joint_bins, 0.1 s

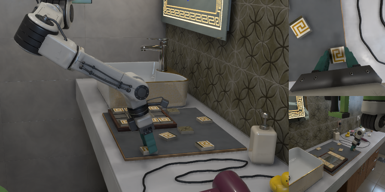R joints 100 88 -121 107 -104 43 4, 640 -279 834, 31 4 -95, 14 -99 0, 49. Torso joints 448. Base. Camera 422 -1474 1349, 16 95 -27, 99 -15 3

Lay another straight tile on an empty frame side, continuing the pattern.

128 128 128 128 128 128 128 105 128 128 128 128
